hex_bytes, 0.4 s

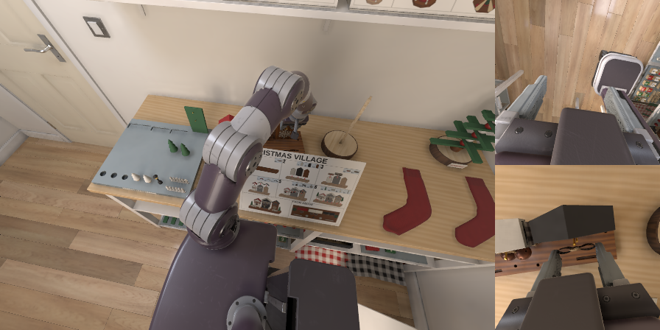R 185 663 599, -2 93 36, 100 0 4, 56. L -433 624 -452, 0 100 0, 17 0 98, 94. Base. Head -80 59. Camera 833, 0 86 52, 100 0 0

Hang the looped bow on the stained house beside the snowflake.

86E80A87080C7C97F9684800800800800800800000800800800800800
